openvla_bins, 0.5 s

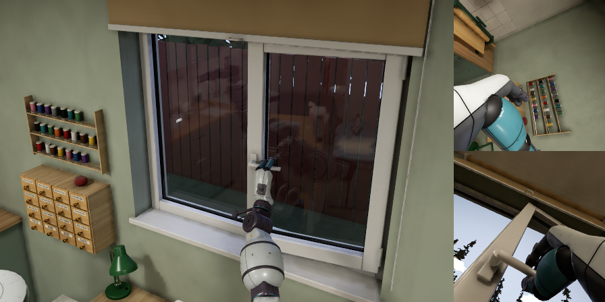R 166 63 1830, 36 -43 83, -4 -89 -45, 9, tips 21 44 153, 30 72 154, 6 73 154. L -1070 93 1709, 81 -33 48, 51 0 -86, 119, tips 21 14 152, 30 -130 154, 6 -130 154. Camera 2363, -1 -93 -37

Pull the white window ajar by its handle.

128 128 128 128 128 128 81 128 119 129 127 137 129 128 136 128 128 128 128 128 128 128 255 128 128 128 128 128 128 128 128 128
